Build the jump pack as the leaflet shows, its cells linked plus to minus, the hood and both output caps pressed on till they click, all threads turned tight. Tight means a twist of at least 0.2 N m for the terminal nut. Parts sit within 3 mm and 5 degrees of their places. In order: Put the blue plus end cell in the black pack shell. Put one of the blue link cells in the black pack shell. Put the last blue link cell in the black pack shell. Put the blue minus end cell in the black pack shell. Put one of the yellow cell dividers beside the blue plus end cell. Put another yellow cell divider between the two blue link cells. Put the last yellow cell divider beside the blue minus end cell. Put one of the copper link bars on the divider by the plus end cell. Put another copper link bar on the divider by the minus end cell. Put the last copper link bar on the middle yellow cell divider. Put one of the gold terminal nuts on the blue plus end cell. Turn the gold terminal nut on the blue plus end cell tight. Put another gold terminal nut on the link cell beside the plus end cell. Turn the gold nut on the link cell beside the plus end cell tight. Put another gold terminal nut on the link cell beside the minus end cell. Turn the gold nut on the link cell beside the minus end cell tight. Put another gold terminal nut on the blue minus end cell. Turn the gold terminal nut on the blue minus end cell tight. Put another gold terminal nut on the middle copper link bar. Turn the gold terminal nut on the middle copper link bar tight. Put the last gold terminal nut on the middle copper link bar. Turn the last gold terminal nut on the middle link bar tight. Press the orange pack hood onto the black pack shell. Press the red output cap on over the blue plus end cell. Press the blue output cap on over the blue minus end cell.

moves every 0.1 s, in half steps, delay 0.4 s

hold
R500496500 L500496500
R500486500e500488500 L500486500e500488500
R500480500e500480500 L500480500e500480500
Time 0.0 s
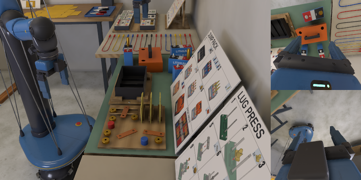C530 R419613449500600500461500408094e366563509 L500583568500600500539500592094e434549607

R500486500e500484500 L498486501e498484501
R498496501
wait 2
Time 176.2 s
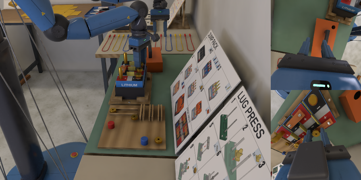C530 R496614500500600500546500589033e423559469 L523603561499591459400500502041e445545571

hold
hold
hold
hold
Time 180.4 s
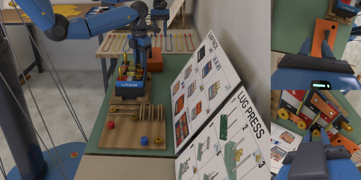C530 R496614500499600500431500572034e424559469 L523603561499591459400500502041e445545571

R498498500500394500500
R498498500500392500500
R500500500500392502500
R500500500500394502500
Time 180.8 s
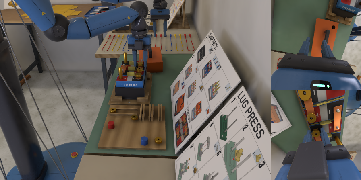C530 R497614500500600499400500504034e424559469 L523603561499591459400500502041e445545571

R500498500500394500500
R500500498500392500500
R500500498500392500500
R500500500500394500500
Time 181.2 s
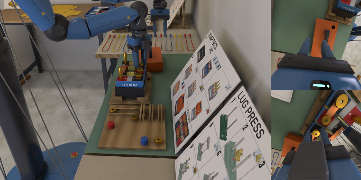C530 R496614501500600499429499430034e424559469 L523602561499591459400500502041e445545571

R498498500500394500500
R500498500500394502500
R500500500500394502500
R500500500500394500500
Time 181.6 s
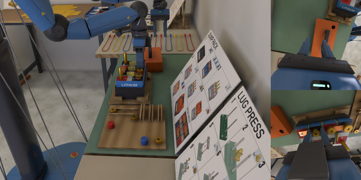C530 R496614500500600499502499400034e423559469 L523603561499591459400500502041e445545571

R498500500500392500500
R498498500500392500500
R500498500500394500500
R500500500500394500500
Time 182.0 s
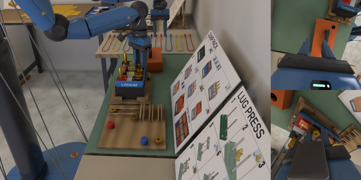C530 R497614500500600500574500433034e424559469 L523603561499591459400500502041e445545571

R500500500500392500500
R500500500500392500500
R500500500500394500500
R500498500500394500500
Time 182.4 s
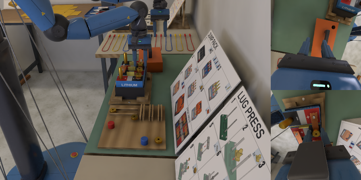C530 R496614500500600500600500507034e423559469 L523602561499591459400500502041e445545571

R500498500500394500500
R498500500500392500500
R498500498500400500479
R500500498500436500500
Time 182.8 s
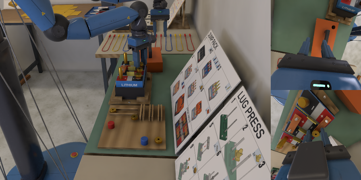C530 R497614500500600499571500571034e423559469 L523603561499591459400500502041e445545571

R500498500500472500500
hold
hold
hold
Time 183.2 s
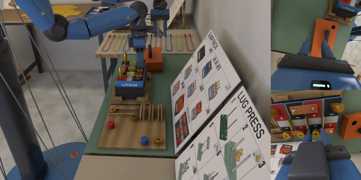C530 R496614500500600499493501600034e423559469 L523603561499591459400500502041e445545571

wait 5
R500496502500546500500
R500496502500590500500
R500496500500606500500
R500496500500606500500
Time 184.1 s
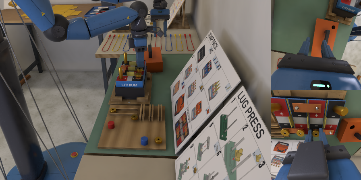C530 R496614500500600499487501599024e423559469 L523603561499591459400500502041e445545571

R500496500500608500500
R500496500500608500500
R498496500500608500500
R498496500500608500500
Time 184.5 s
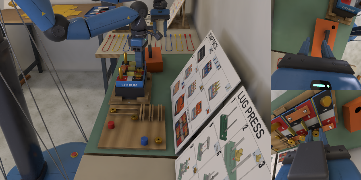C530 R496614500500600499539501592024e423559469 L523603561499591459400500502041e445545571

R498496500500606500500
R498496500500606500500
R498496500500608500500
R498496500500608500500
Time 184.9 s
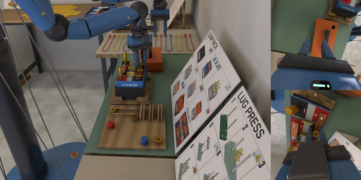C530 R497614500500600500594500534024e424559469 L523603561499591459400500502041e445545571

R498498500500608500500
R498498500500608500500
R498498500498608500500
R500496500498606500500
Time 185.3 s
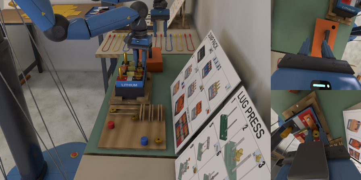C530 R497614501500600500589500455024e423559469 L523603561499591459400500502041e445545571

R500496500500606500500
R498496500500608500500
R498496500500608500500
R498496500500608500500
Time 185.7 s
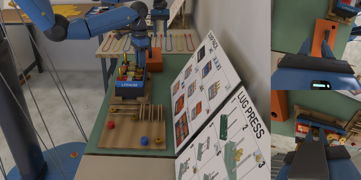C530 R497614501500600500537500407024e423559469 L523603561499591459400500502041e445545571

R500496500500608500500
R500496500500608500500
R500496500500608500500
R498496500500608500500
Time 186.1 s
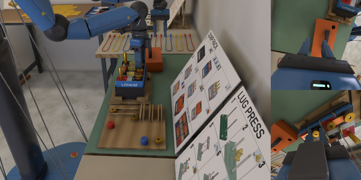C530 R497614501500600500449500414024e423559469 L523603561499591459400500502041e445545571

R498496500500608500500
R500496500500606500500
R500496500500606500500
R500496500500600500510
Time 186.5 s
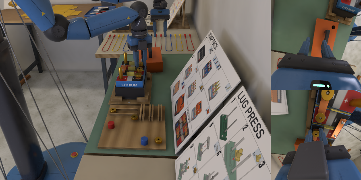C530 R497614501500600500402500478024e423559469 L523603561499591459400500502041e445545571

R498496500500562500509
R498496500500522500500
hold
hold
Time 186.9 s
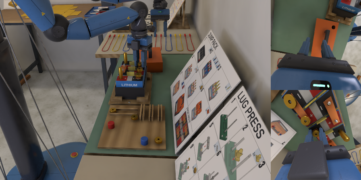C530 R497614500500600500412500547024e423559469 L523603561499591459400500502041e445545571

hold
R500500500500494500500
R500502500500458500500
R500500498500420500500
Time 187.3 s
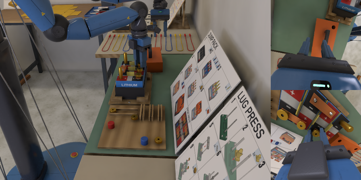C530 R497614501500600500436500577034e423559469 L523603561499591459400500502041e445545571

R500500498500402500500
R500500500500398500500
R498500500498398500500
R498498500500400500500
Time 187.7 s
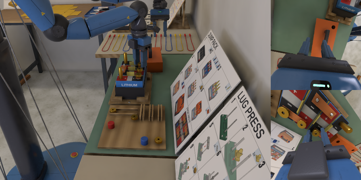C530 R497614501500600500426500567033e423559469 L523603561499591459400500502041e445545571

R500498500500400502500
R500500500500400500500
R500500500500400500500
R498500500500398500500
